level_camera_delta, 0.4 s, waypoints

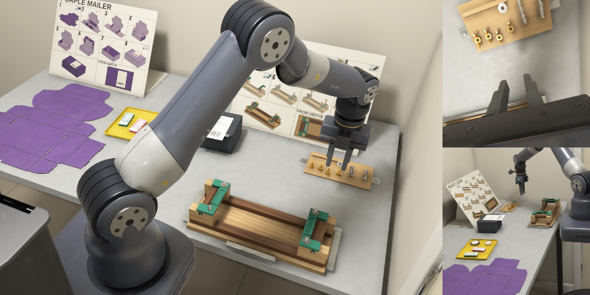R 307 675 763, -1 100 -1, 92 0 -38, 28. Base. Camera 789, 1 64 77, 100 -2 0

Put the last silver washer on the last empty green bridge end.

R546527595500500499500 B500500500
